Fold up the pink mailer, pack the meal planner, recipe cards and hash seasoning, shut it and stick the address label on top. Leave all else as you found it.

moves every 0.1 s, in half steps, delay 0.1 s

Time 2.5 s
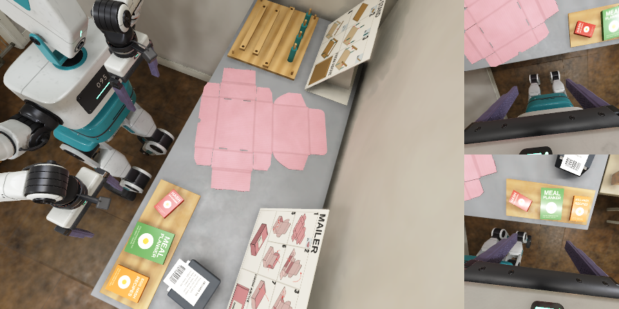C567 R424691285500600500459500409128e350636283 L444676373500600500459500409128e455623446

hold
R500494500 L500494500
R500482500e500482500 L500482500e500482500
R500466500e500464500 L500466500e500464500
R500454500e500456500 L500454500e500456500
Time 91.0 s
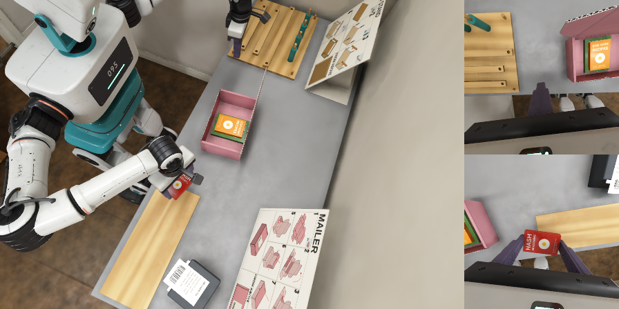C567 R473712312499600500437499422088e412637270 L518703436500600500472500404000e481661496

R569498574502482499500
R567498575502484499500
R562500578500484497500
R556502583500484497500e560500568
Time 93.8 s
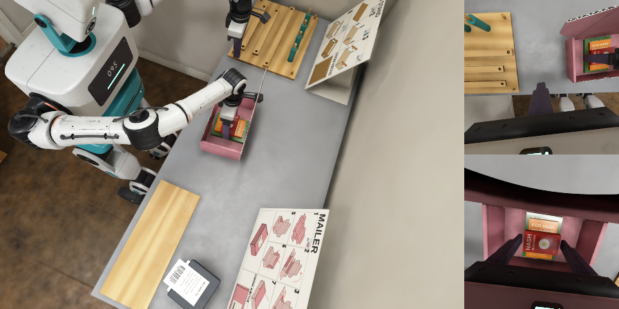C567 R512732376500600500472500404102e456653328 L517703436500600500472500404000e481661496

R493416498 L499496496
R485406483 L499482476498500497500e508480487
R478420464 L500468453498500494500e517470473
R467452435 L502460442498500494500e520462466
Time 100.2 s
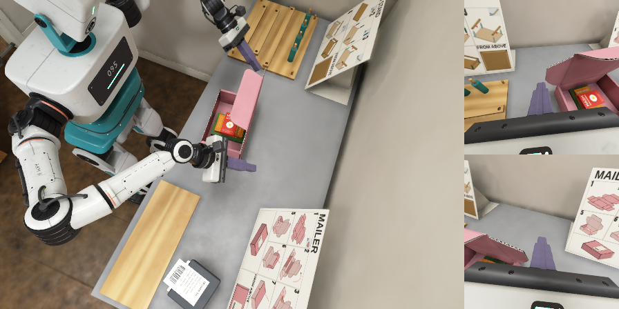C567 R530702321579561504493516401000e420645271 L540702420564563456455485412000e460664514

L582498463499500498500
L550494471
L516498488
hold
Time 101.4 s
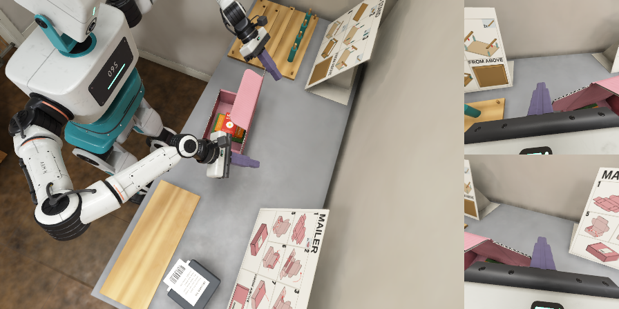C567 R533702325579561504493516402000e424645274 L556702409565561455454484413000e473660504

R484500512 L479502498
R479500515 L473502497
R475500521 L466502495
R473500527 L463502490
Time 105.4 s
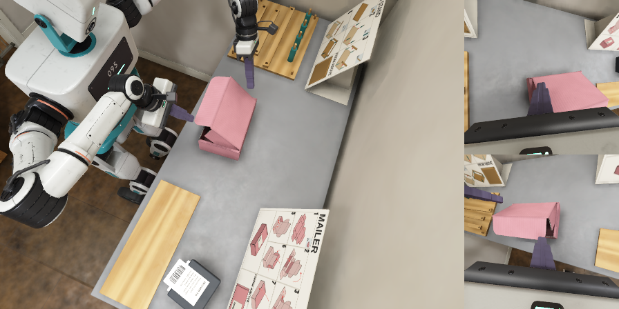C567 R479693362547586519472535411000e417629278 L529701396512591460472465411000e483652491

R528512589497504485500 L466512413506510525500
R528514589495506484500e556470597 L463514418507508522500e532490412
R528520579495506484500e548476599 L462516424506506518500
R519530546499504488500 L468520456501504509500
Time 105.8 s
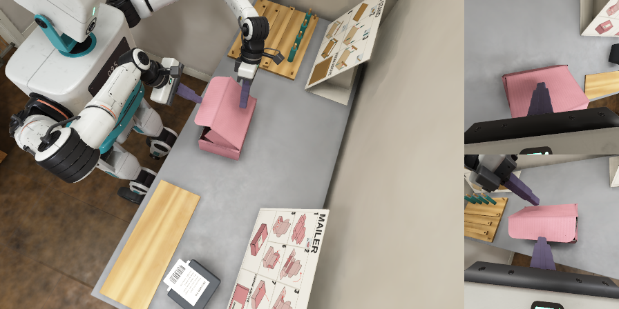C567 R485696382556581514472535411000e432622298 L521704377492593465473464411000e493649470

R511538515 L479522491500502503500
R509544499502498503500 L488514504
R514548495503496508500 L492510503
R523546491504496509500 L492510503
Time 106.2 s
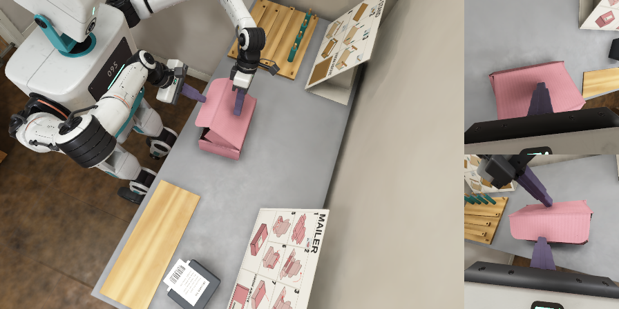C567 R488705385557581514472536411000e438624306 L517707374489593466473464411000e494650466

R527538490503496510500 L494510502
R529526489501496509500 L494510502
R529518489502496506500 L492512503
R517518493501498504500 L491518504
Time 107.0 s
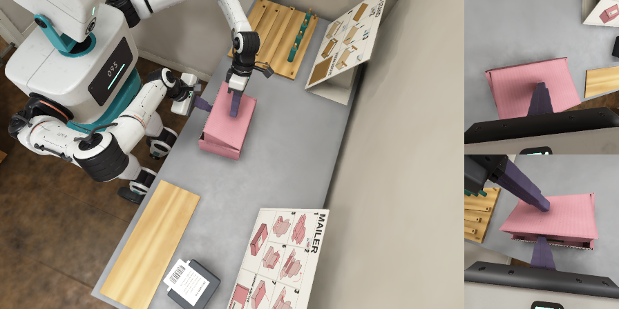C567 R493717383549585519473536411000e442634302 L514712375490593465472464411000e494652468

R447486485500502497536 L497518502
R454486457506512495500 L495526504
R476494431510522493500 L494536502
R490500415511526492500 L498540501
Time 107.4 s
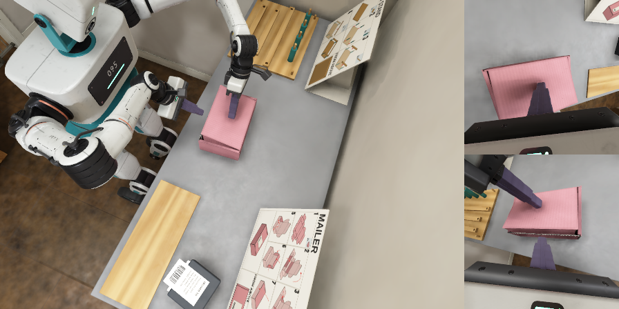C567 R484714377553583518468539414000e438631297 L513716376489593465472464411000e494653469

R496500414512526493500 L500534500
R506500414512526493500e446520430 L503522500
R516500414511524492500e444522437 L503504500
R522500412511524492500e441528439 L504466502503496500500
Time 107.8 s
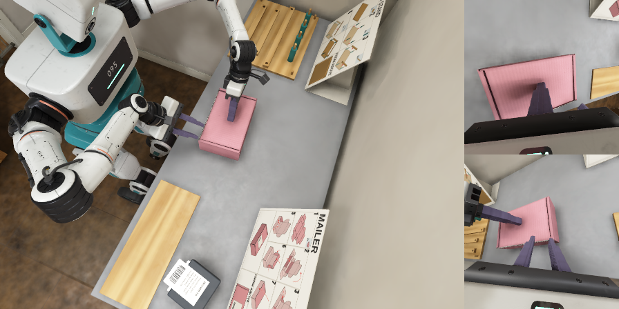C567 R485714358561577515455550426036e427635281 L513721376489593465473464411000e494656470

R522500412511524492500e440532445 L505430504503490500526
R518498413510524490500e439532450 L506434508504478502500
R516498414510524490500 L508466514508468504500
R515500412511526492500 L511488515508466504500
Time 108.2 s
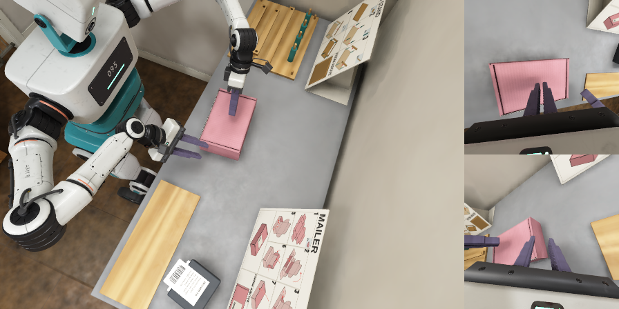C567 R489714338569572510447559439036e413642269 L514709377492594467484466407019e493651470

R511498410511526492500 L511496515508466504500
R504498410511526492500 L509498516508464504500
R498498410511526492500 L509498516510464503500e494480499
R494498410513526491500 L509500516511464505500e495480496
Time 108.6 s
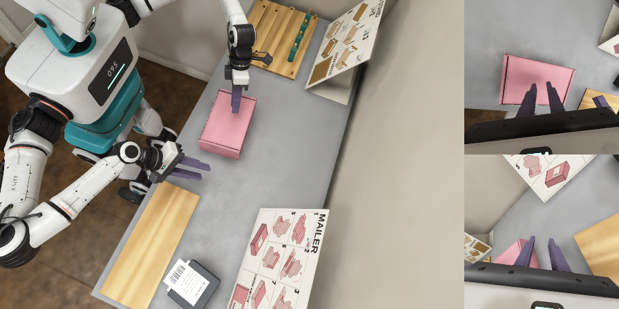C567 R491714319574567502441568456036e397650260 L516708380497596471511472405026e492647470

R491500413513526491500 L509500516509464506500e496484495
R485500415511526492500 L509500516508466504500
R480498415511528492500 L509498516508466504500
R474498417512528489500 L509498516508464504500
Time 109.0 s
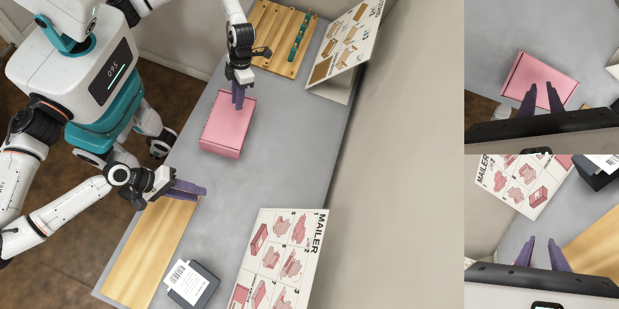C567 R488713299578562493439575475036e380658257 L518708384501598478537479410026e491644469

R470500418512526489500 L509498516508464504500
R464500420513526491500 L508500514508466504500
R459498421511526492500 L508500514508466504500
R454498424511526492500 L507500517508464504500
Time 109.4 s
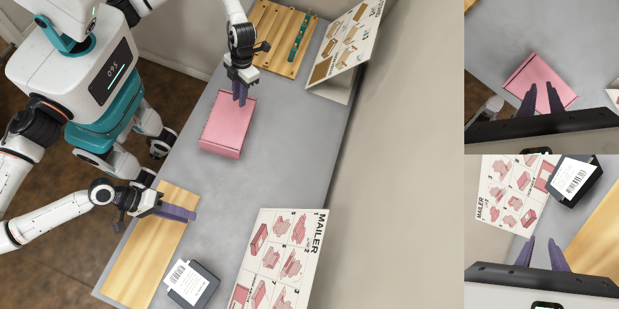C567 R481713281581557483442581495036e362666259 L520708387503599484561486422026e491642468

R452500424513526491500e424534531 L507498517508464504500
R448500426513526491500e424540536 L507498517509464506500e498484487
R447500427511526492500e430540539 L506498515511466505500
R445500429511526492500 L508498514510466503500
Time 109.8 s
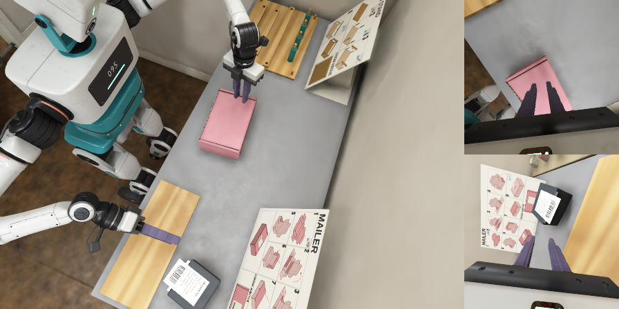C567 R470713265580553472449585514036e344674265 L521708391502600492581493442026e491639466

R451504429510524490500 L507500517508464504500
R476522436506520488500 L507500517508464504500
R501538450501514487500 L506498515508468504500
R507530472 L506500508504480502500
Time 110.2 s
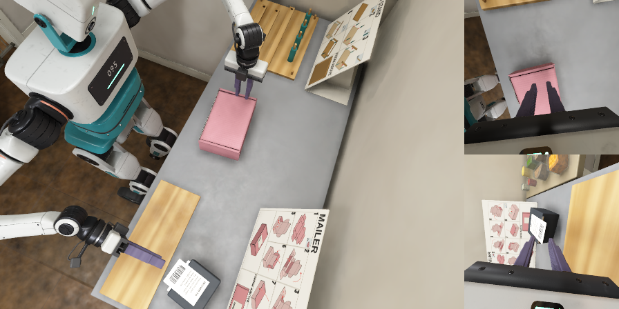C567 R462716250579549462459587527036e334679273 L523707394501600499594499465026e491637463

hold
L498500501
hold
hold
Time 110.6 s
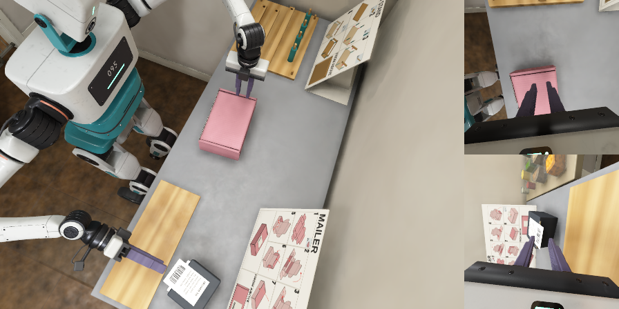C567 R463719248579547461461588527036e334680273 L523707395500600500596500471026e491637463

R523512488
R542522476
R541516478
R526508488
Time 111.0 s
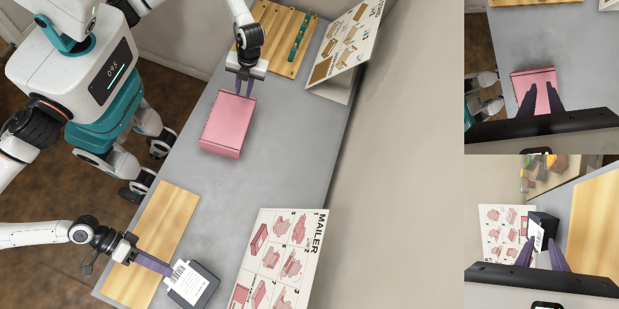C567 R468722245579547461461588527036e340678269 L523707395500600500596500471026e491637463

R512502496
R503500498
hold
R500500500500500500464
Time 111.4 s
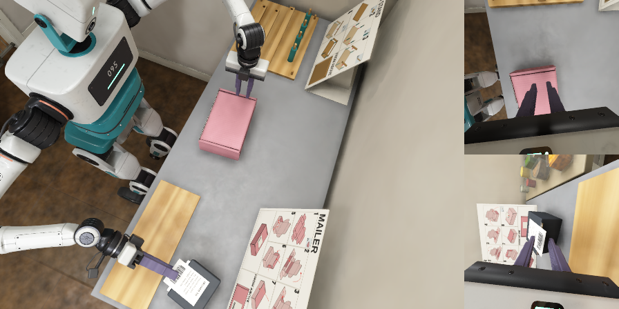C567 R471722244579547461461588527036e344676266 L523707395500600500596500470026e491637463

hold
hold
hold
hold
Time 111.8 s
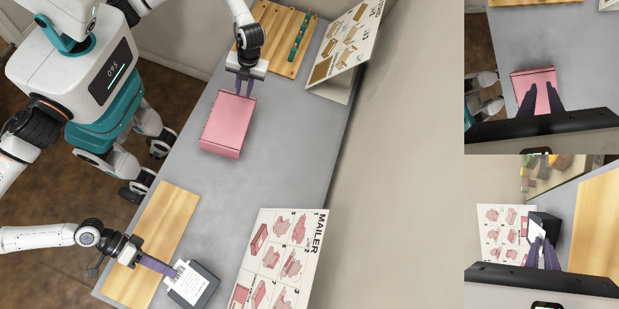C567 R471722244579547461461588527007e344676266 L523707395500600500596500470026e491637463

hold
R498516501
R497508502
R495496504
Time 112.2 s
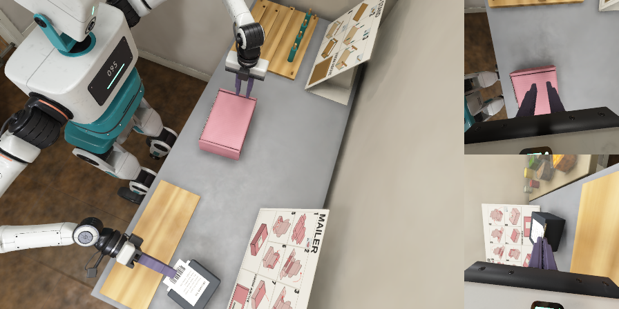C567 R471719243580545460463589525001e343677266 L523707395500600500596500470026e491637463

R488470507
R484440512
R487424517500498500500
R498430524
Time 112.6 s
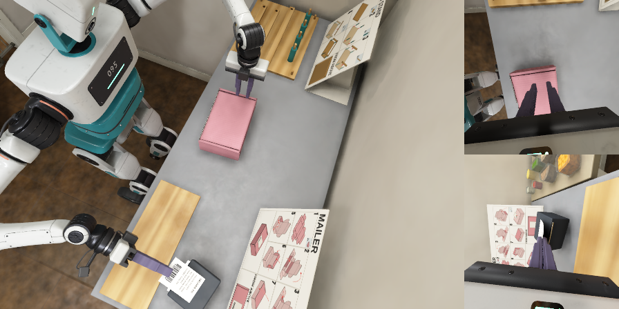C567 R469710245580546461462588527000e341677268 L523707395500600500596500470026e491637463

R514450549500496500500
R529472578500494500500
R545488586500494500500
R556494583500494500500
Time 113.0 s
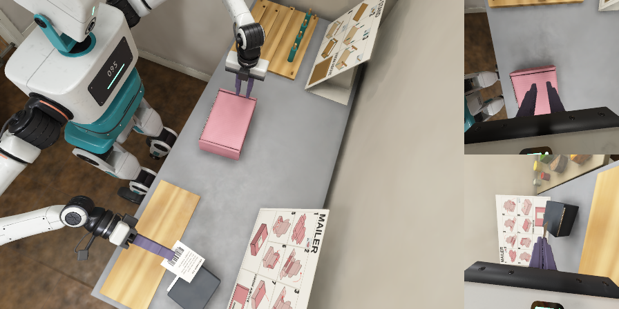C567 R473701258581547464461588526000e344674266 L523707395500600500596500470026e491637463

R560498582500494500500
R562498581500494500500
R559498583500492500500e609446482
R554498587500492500500e608444492
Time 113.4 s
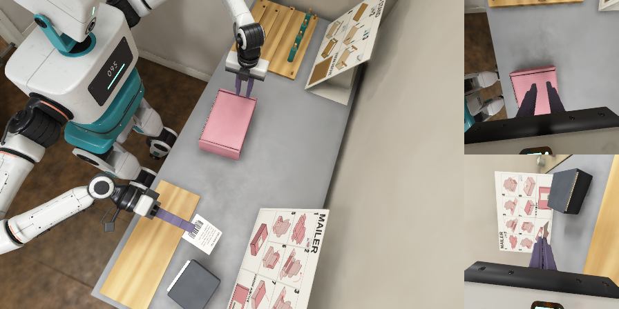C567 R486700276582547468459588524000e365664258 L523707395500600500596500470026e491637463

R545498591500492500500e610452504
R540498595500492500500e609456514
R534498597502492499500
R529496598502492499500
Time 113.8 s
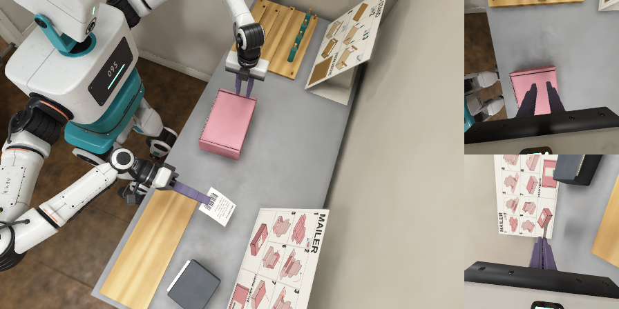C567 R496700297584546472458588521000e389652259 L523707395500600500596500470026e491637463

R522498601500492500500
R513498602500494500500e601474547
R503498602500494500500e595474555
R498496603500492500500e586478561
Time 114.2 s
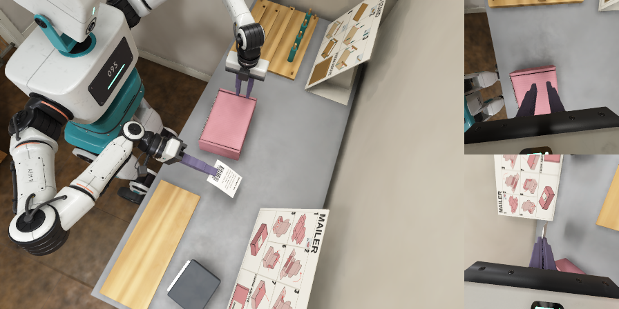C567 R500699319585546477457588520000e412647267 L523707395500600500596500470026e491637463

R494498601501492502500
R494498601500494500500
R500498602500494500500
R508498603500492500500
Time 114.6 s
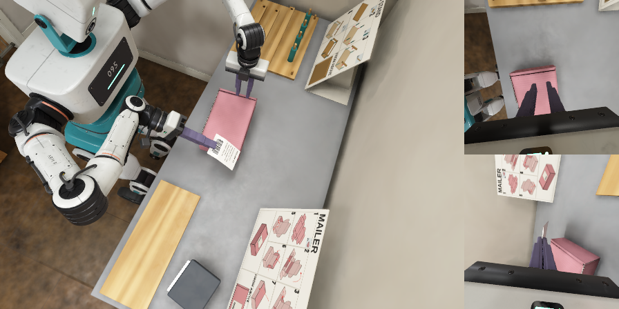C567 R499699342586547481456588517000e431643281 L523707395500600500596500470026e491637463

R514502601500492500500
R520504599500492500500e552500588
R525506598500492500500
R526506593500492500500
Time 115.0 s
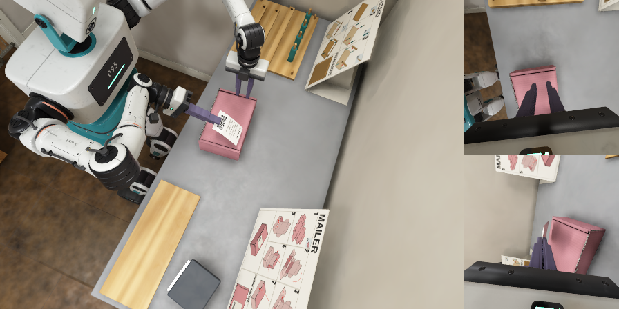C567 R503699364587547485455588515000e445643300 L523707395500600500596500470026e491637463

R514506557
R506502518
R500498500502498499500
hold
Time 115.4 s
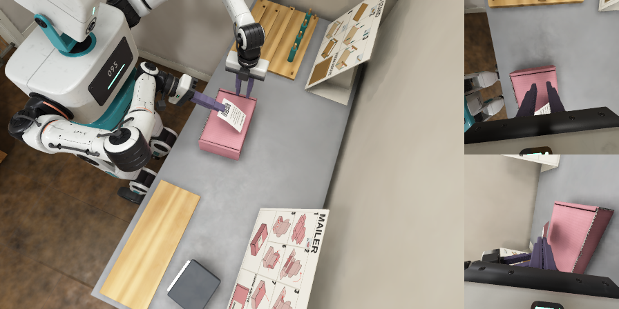C567 R506700374587547487455588514000e450645311 L523707395500600500596500470026e491637463

hold
hold
R502516499
R502530499
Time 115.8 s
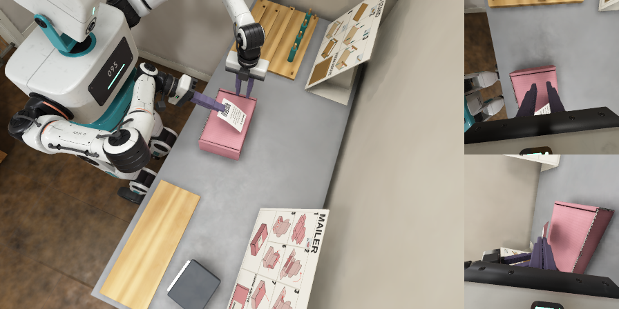C567 R506700374588546488455588514000e450645311 L523707395500600500596500470026e491637463

R502528499
R500522500 L498500494
R490524503 L488504464
R479530505 L479510431
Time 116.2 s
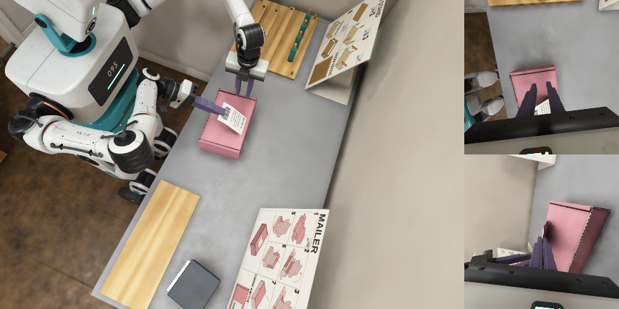C567 R505706374588546488455588514000e451648312 L523707394500600500596500471026e491637463

R479534505 L474516417
R484532505e505498521 L474522417
R488532504e504488526 L479542434e505510439
R491530504e505500524 L485560452
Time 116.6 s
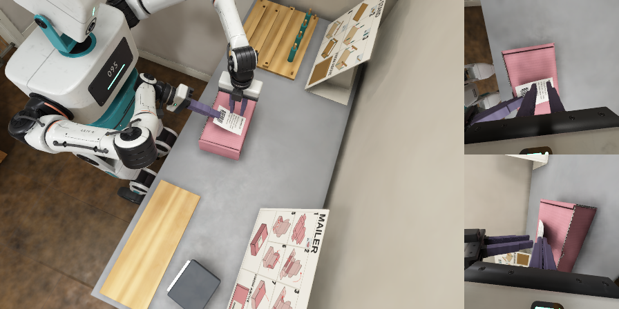C567 R501714375588546488455588514000e453650315 L517712376500600500596500470026e493638449

R496518501e503504510 L491554474
R500506500500500500513 L499536491
L500516500
L500512500500500500500
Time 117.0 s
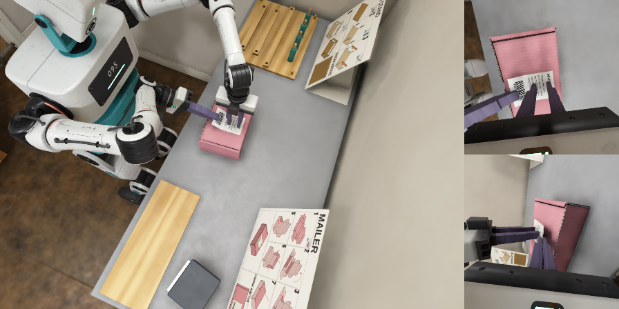C567 R500717375588547488455588514000e454650318 L516721372500600500596500471027e494641442

hold
R500496500
hold
hold
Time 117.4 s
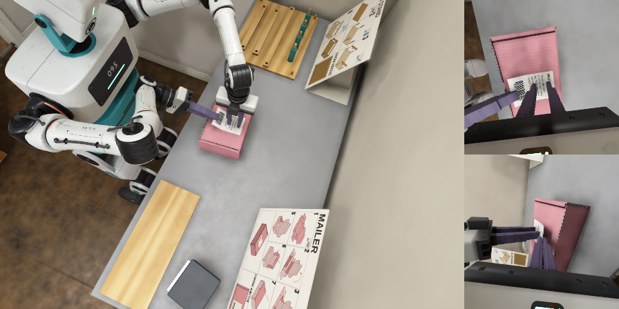C567 R501717375588547488455588514005e454650318 L516721372499600500596501471027e494641442

hold
hold
R491500501e500492507
R481500501500500503500e498482511
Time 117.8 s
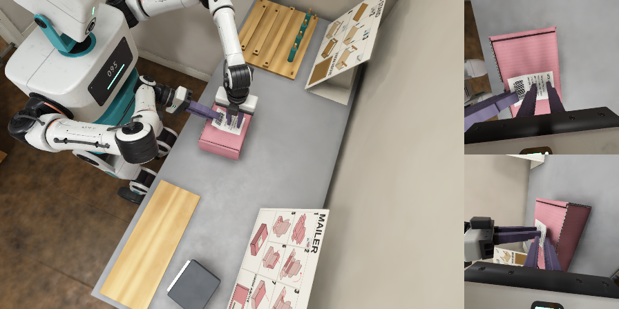C567 R500717375588546488455588514013e454650318 L516721371500600500596500471026e494641442

R472500496504500512500e492472496
R466498488507500522517e485470469 L500506500
R472492471508502524500e478476447 L498492501
R479486458507500522500e468476426 L488480504
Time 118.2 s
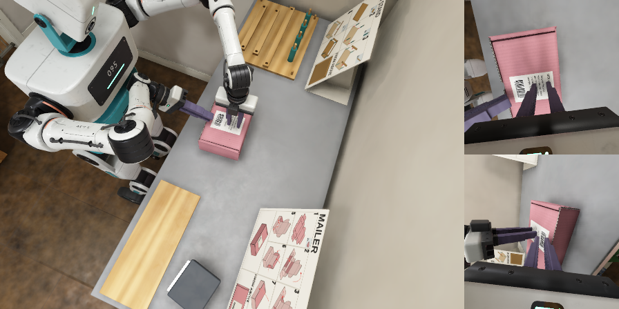C567 R493716374582556489446583516013e452645316 L516721371500600500596500471027e494641442

R482480451505500521500 L458478514
R483476450507500520531 L429490522
R492476451507500520500 L444506519
R498474450506500518500 L473518510
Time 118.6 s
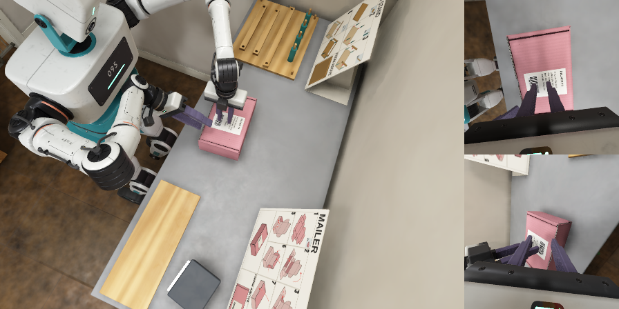C567 R490711363573568493434572520059e444640299 L505718375500600500596500470026e493638447

R502474449505500516500 L491524504
R505472449505500516500 L497522502
R506470451505500516500 L500512500
R508472450503500515500 L500504500
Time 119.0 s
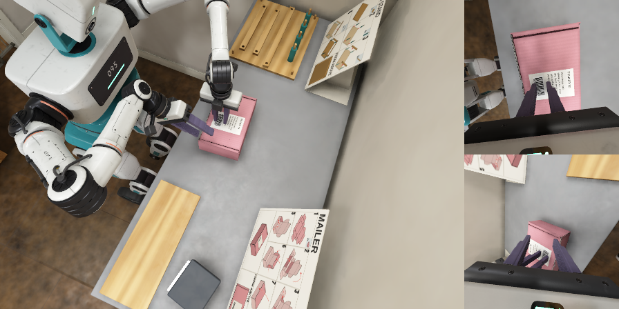C567 R490705352563578496425562523060e432638284 L503721375501600500596499471026e493638448

R509472449503502515500 L502466503
R508470450505502516500 L505426511501500502534
R505468452505500516500 L514416537e483464537
R504472455503500515500 L524432564e483474557
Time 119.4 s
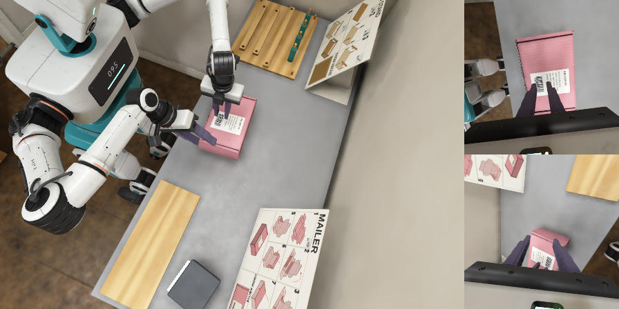C567 R492698341553585499418552525060e422638276 L504711377500600500596500471026e492636450

R504484472501500509500 L532448578e484486569
L536454583
L535454586
L532458578
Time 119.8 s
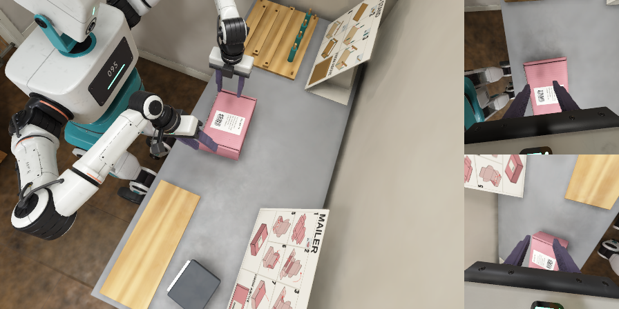C567 R492695336548588500415547526060e418638273 L511699395500600500596500471061e488632464

L520476547
L506492515
hold
R500500500
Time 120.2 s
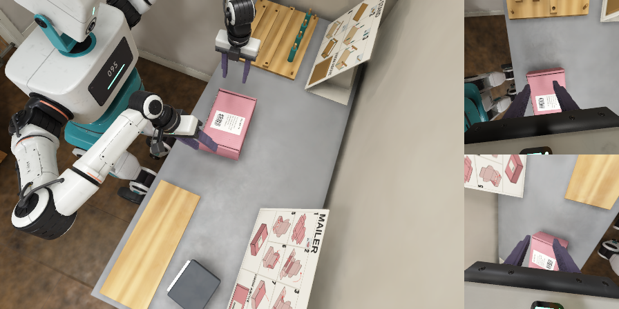C567 R492696336548588500415547526060e418638273 L515695403500600500596500471061e486632472

hold
hold
hold
hold
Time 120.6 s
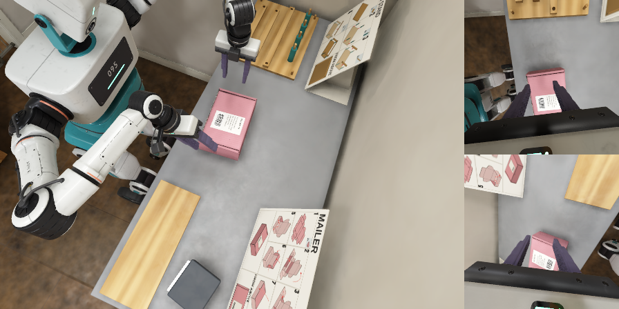C567 R492696336548588500415547526060e418638273 L515695403500600500596500471061e486632472

hold
hold
hold
hold
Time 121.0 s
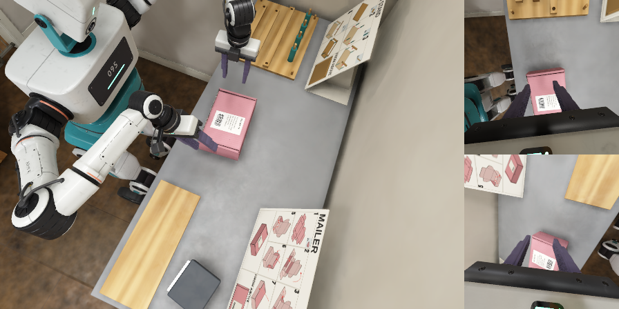C567 R492696336548587500415547526060e418638273 L515695403500600500596500471061e486632472

hold
hold
hold
hold
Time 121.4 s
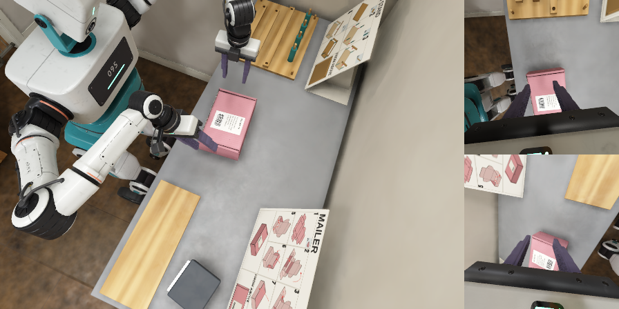C567 R492696336548587500415547526060e418638273 L515695403500600500596500471061e486632472

done
